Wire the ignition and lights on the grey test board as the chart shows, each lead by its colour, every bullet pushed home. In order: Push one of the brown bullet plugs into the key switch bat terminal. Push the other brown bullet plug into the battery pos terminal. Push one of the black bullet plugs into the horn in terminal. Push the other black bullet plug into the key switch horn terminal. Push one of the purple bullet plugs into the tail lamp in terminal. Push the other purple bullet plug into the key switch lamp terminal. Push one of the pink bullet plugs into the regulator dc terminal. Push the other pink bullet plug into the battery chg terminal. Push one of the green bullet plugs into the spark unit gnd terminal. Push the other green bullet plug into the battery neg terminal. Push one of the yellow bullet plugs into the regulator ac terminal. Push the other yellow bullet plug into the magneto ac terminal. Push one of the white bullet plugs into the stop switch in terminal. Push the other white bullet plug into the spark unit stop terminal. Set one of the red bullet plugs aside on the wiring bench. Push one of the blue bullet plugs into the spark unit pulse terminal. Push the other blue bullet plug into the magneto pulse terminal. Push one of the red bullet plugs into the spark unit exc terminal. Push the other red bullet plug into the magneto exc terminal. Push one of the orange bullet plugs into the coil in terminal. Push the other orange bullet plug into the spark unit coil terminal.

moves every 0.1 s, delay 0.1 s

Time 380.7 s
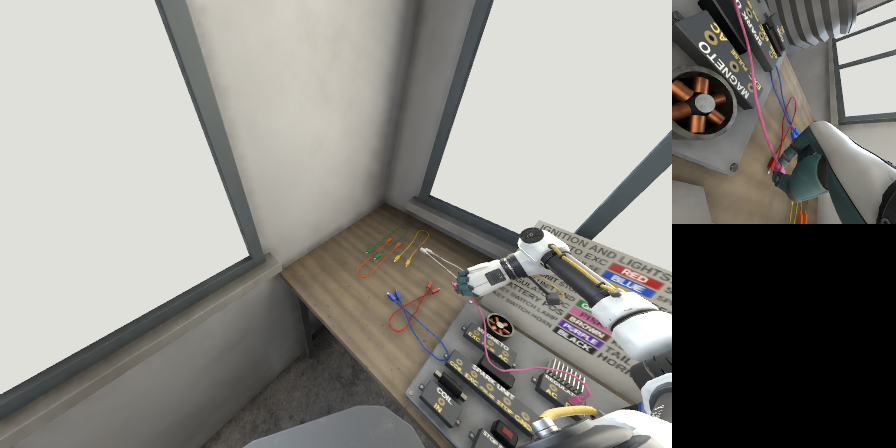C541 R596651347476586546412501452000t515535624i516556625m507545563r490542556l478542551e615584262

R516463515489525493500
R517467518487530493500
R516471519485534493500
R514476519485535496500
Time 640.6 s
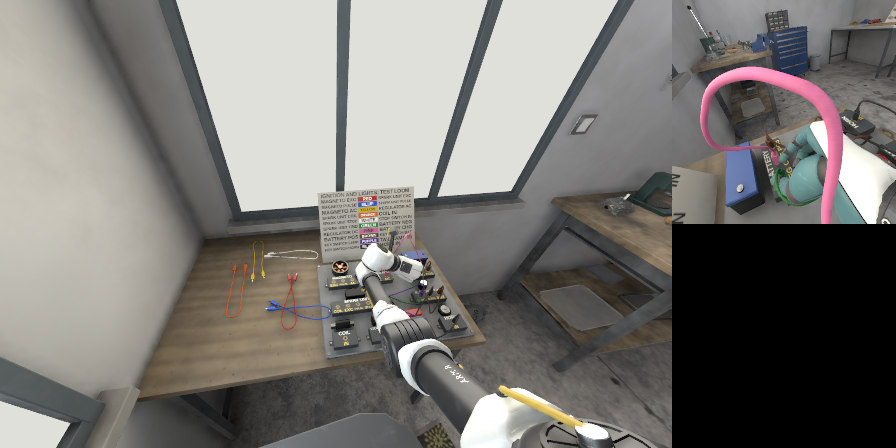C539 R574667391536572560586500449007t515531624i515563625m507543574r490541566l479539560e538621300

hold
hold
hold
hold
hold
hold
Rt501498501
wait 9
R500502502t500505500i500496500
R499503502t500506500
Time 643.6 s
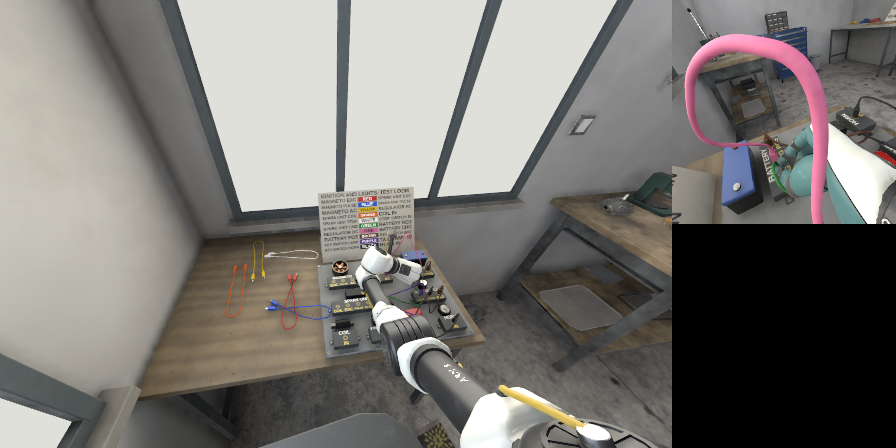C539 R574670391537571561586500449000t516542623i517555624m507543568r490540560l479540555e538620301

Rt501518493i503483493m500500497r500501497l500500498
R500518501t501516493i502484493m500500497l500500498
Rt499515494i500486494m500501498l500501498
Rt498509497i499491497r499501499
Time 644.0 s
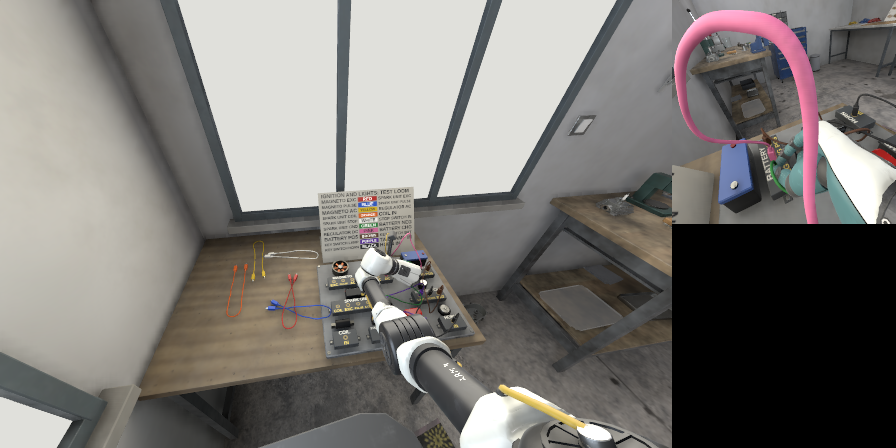C539 R574670391537570561586500448000t518541623i519554624m507544564r491541557l479540552e537620302

Rt498506498i499495498m500501501r499501500l500501500
R500517502t499505499i500496499m500500502r500501501l500500501
R500515502t498498500i499501500m500499505r500499504
R500512502t498492501i498507502m500499508r500499507l501498505
R501508503t498489501i498509502m499499508r500499506l500499504
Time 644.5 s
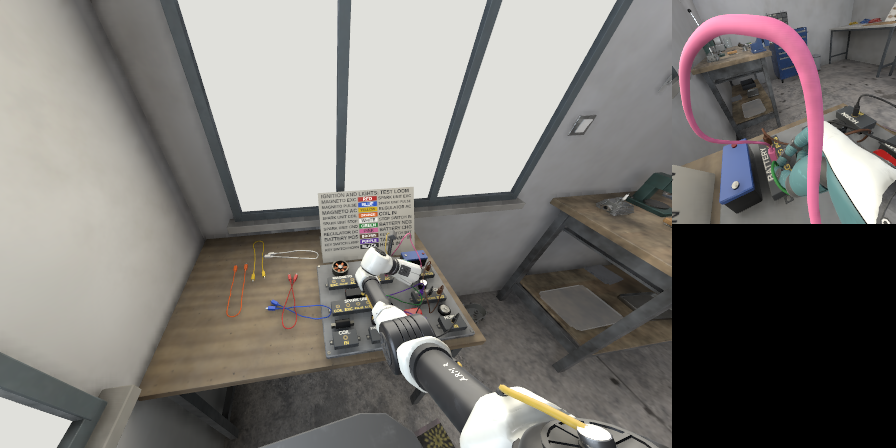C539 R574670391537570561586499449000t517540623i518555624m507544568r490541559l478541553e537620302

R500503501t498489501i498511502m499500505r500499504
R500499499t498492500i497512502r500500502l500500502
R498491495t499494500i498505500r500500502
R497488488i499500500l500500502
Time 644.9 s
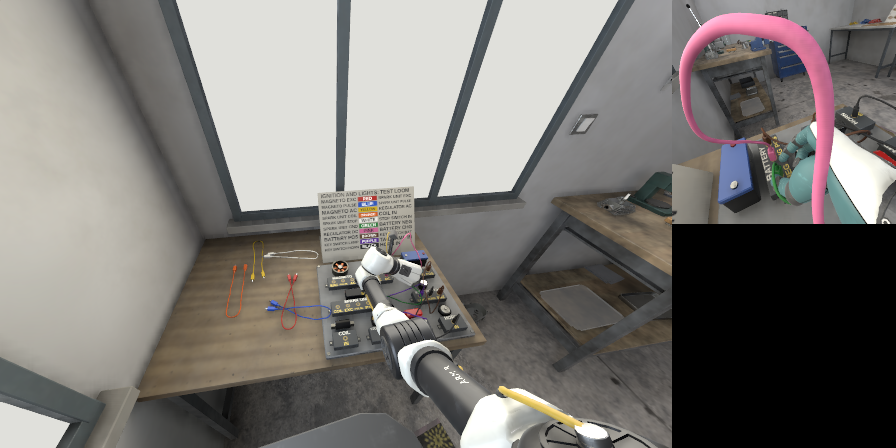C539 R574670389536572560586500449010t515529624i515566626m506543574r490540565l478540557e538621299

R495486481t499497501i500498500
R494484478l500500501
R493481477t500502500
R493479477t501504500
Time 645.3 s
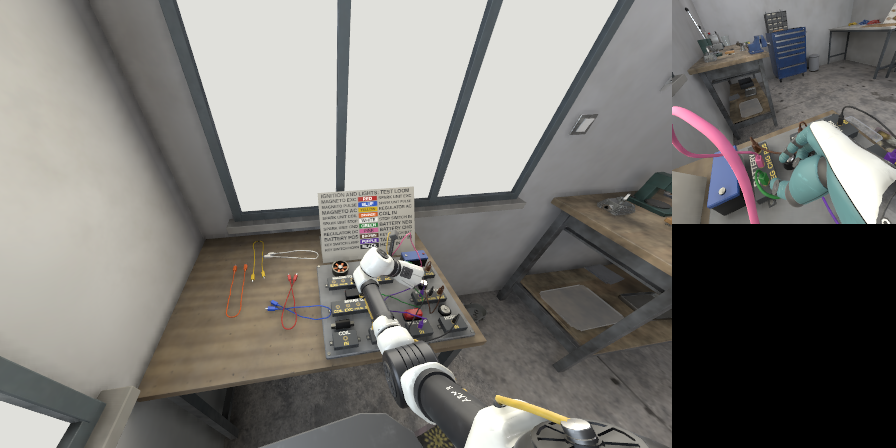C539 R572663382535572560586500449013t514526625i515565626m506543574r490540566l478540559e538628290

R494481480l501499501
R496486485
R499492492
hold
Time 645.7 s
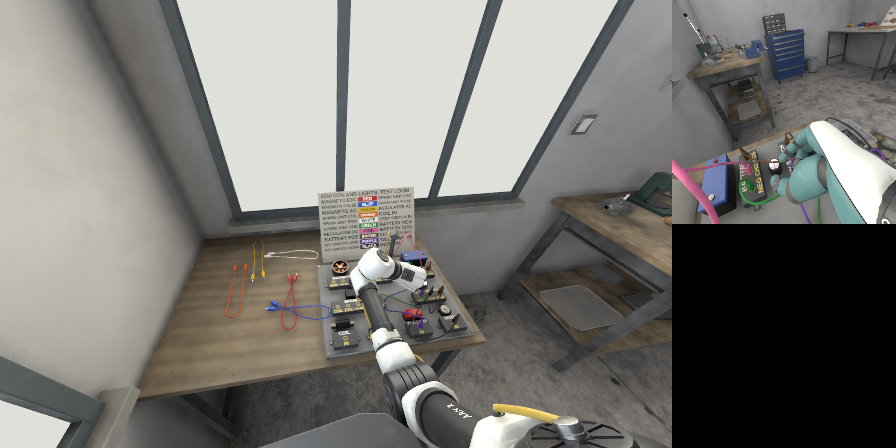C539 R569656374535572560586500449009t515530625i515564626m506543574r490540566l479539560e538633282

hold
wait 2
R500501502
R500501503
hold
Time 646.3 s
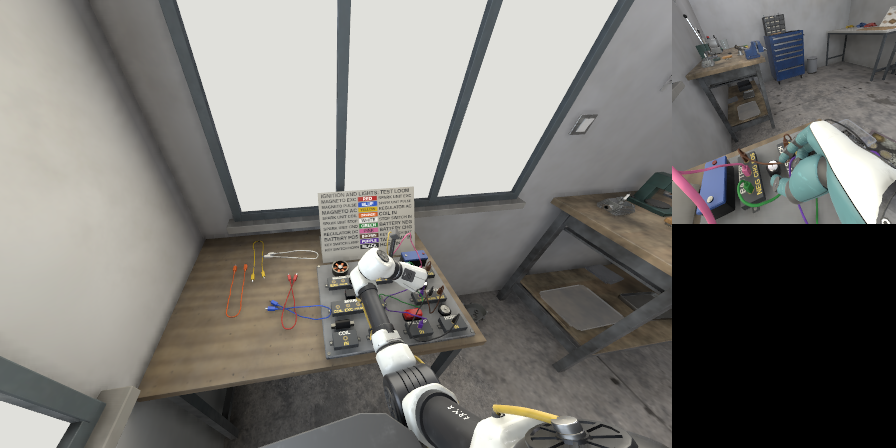C539 R569655373536572560586500449009t515530625i515564626m506543574r490540566l479539560e538633281

R500501502
hold
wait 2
R503500499499500500500t500497500i500502500
R506498496497499501500
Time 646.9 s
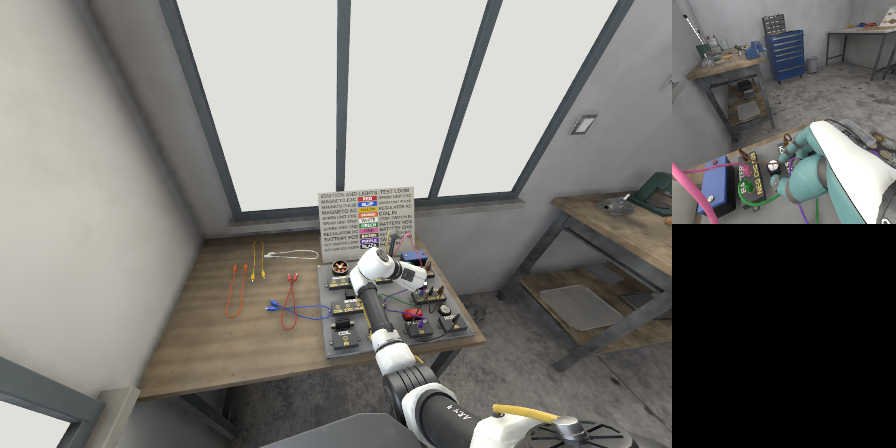C539 R569655373536572560586500449009t515530625i515564626m506543574r490540566l479539560e538633282

R510495493495499501500t500498500
R512494492494498501500
R513495491493498501500
R513496491493499501500
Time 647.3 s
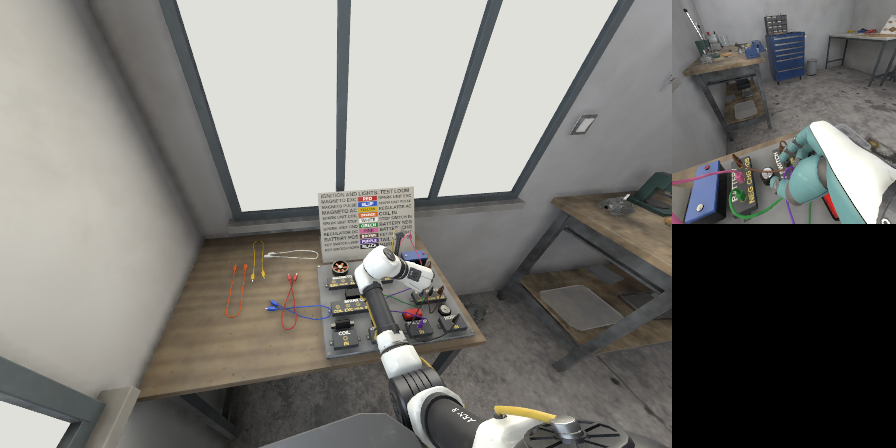C539 R572653370534576556587498451013t515527625i515566626m506543574r490540566l479539560e540634280

R512496493493499501500
R510497495494499501500
hold
R503501500
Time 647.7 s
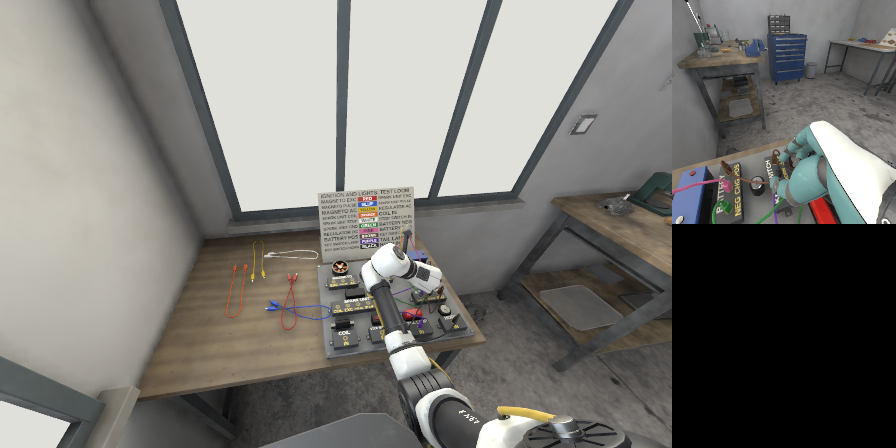C539 R577651366532581550588495452013t515527625i515566626m506543574r490540566l479539560e545634279

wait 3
B500500502
B502502509
B504504520
B507507532
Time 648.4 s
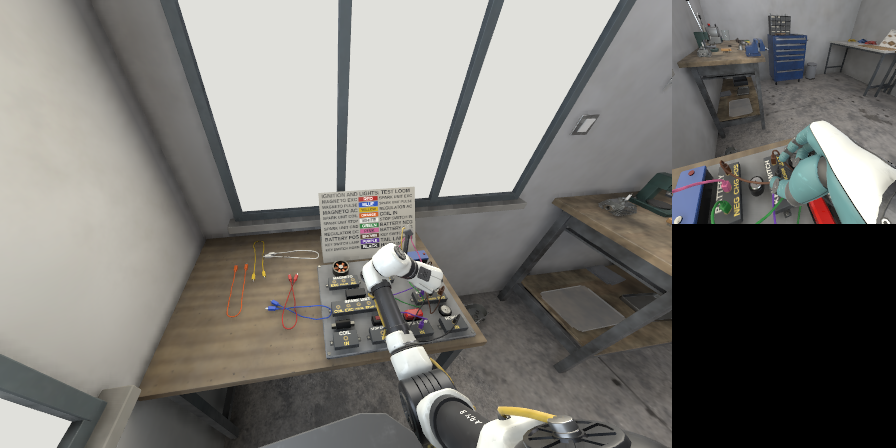C539 R577651366532581549588495452013t515527625i515566626m506543574r490540566l479539560e545634280

B509509543
B511511552
B513513560
B514515567
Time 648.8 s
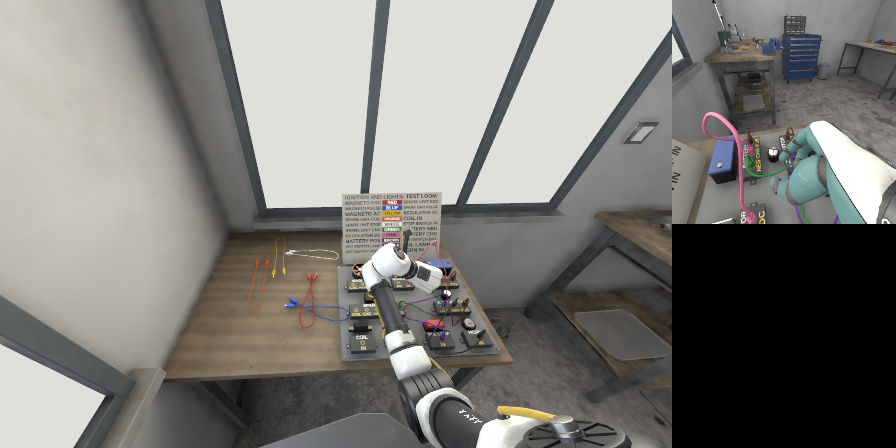C539 R576651366532581549588495452013t515527625i515566626m506543574r490540566l479539560e544634280

B515516573
B516517579
B517518583
B517519585
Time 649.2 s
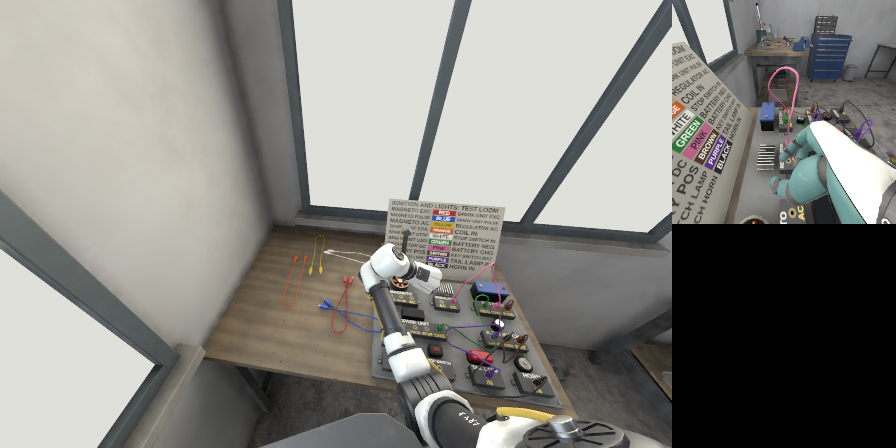C539 R573652363531581549588495452013t515527625i515566626m506543574r490540566l479539560e539634274

B517519586
B517519585
B517518581
B516517577
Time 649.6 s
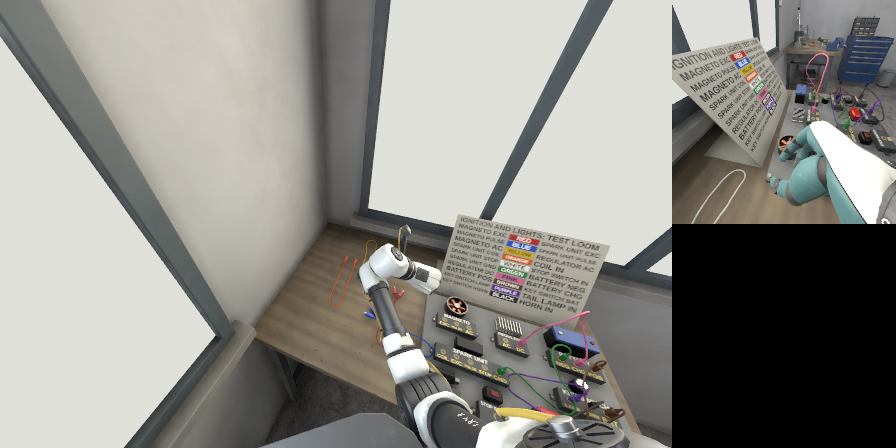C539 R573652363532581549588495452013t515527625i515566626m506543574r490540566l479539560e540634275

B514515572
B513514565
B511512556
B510510547
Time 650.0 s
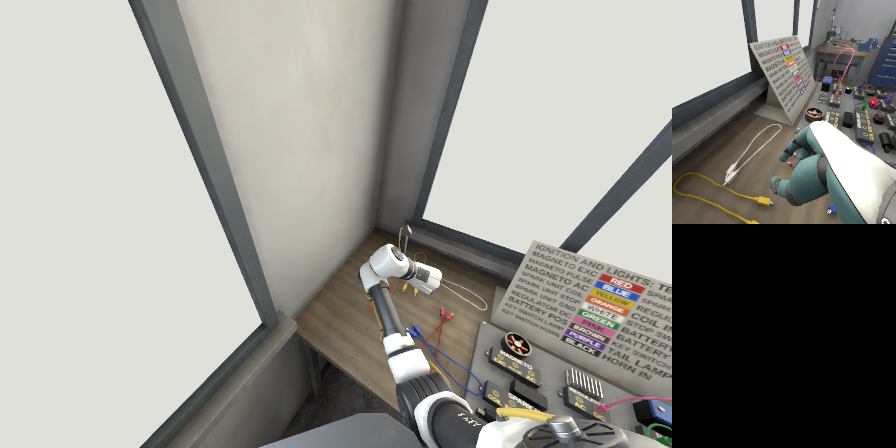C539 R574652363532581549588495452013t515527625i515566626m506543574r490540566l479539560e540634274

B508507537
B506505527
B503503516
hold
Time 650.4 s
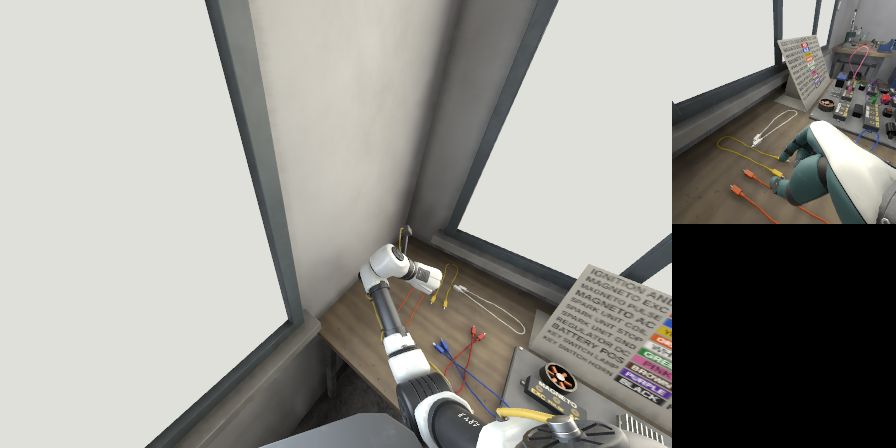C539 R574652363532581549588495452013t515527625i515566626m506543574r490540566l479539560e541634274

hold
hold
hold
hold
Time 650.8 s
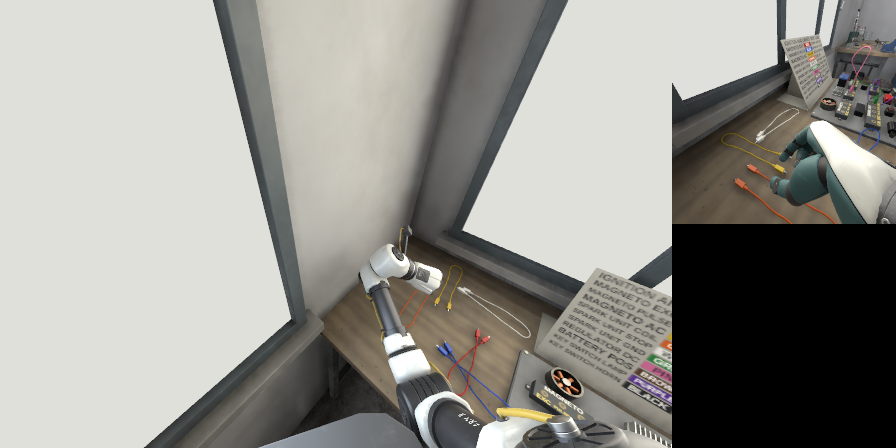C539 R574652363532581549588495452013t515527625i515566626m506543574r490540566l479539560e540634275

R503498497498500501500
R509499495494500503500
R520502493490500506500
R529506492486500508500
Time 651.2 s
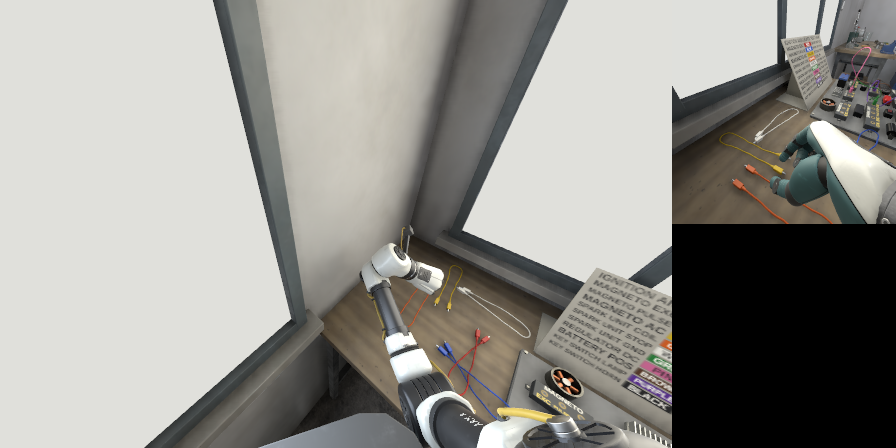C539 R575652362530583547588495452013t515527625i515566626m506543574r490540566l479539560e542634275

R539512493483501511500
R542516495481501512500
R540517497483502512500
R533516499486502511500
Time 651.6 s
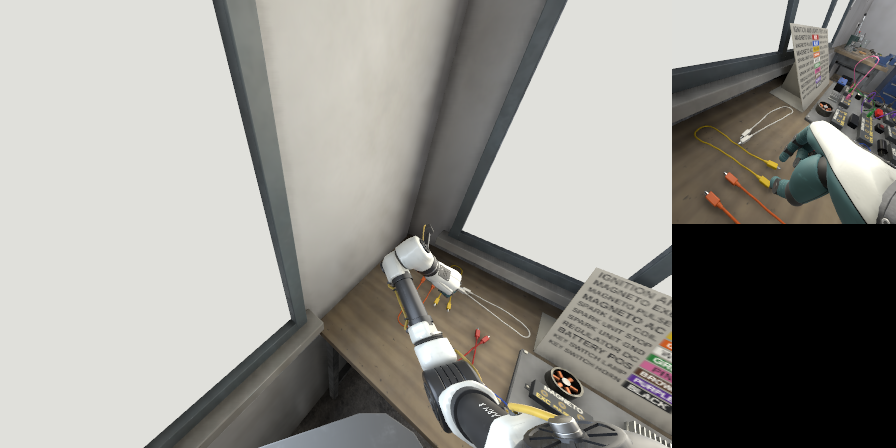C539 R588657359518594527588497453013t515527625i515566626m506543574r490540566l479539560e555630280

R523513500490501508500
R514508501494501505500
R505504500
hold
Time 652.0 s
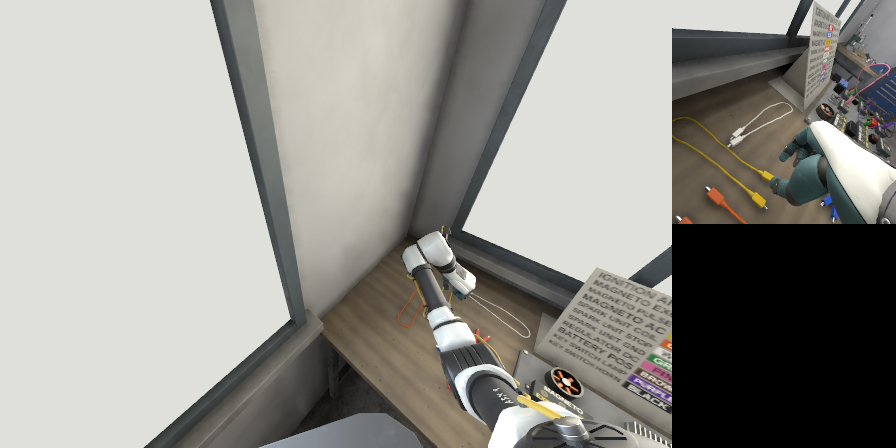C539 R598663358507599513587500451013t515527625i515566626m506543574r490540566l479539560e563625285

R499498499
hold
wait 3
R499497498
R498496496
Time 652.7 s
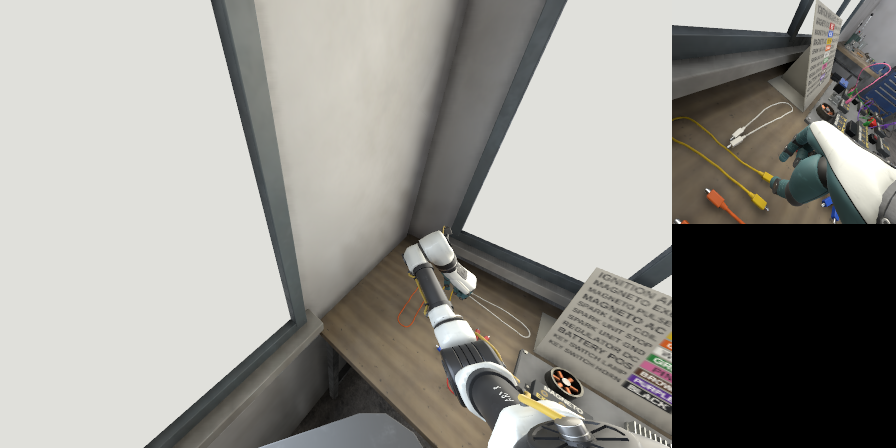C539 R599664359506599512587501451013t515527625i515566626m506543574r490540566l479539560e563624286

hold
R499497498
hold
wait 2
R500504498
